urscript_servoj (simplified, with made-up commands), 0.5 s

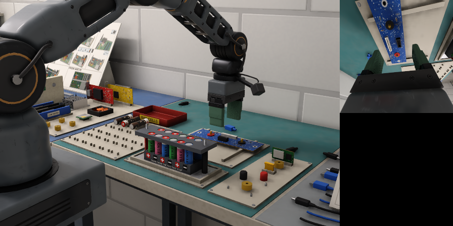R joints 10 57 66 0 57 85, 632 -96 876, -2 0 -100, -100 7 2, 70. Torso joints 515. Base. Camera -319 -603 1213, 78 56 -29, 58 -81 -1
servoj([0.1662, 0.9938, 1.1601, 0.0005, 1.0033, 1.4754])
rq_move(64)
set_torso([0.515])
set_base([0.000, 0.000, 0.0000])

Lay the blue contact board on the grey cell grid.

servoj([0.1658, 1.0651, 1.1155, 0.0026, 0.9658, 1.4658])
set_base([0.000, 0.000, -0.0003])
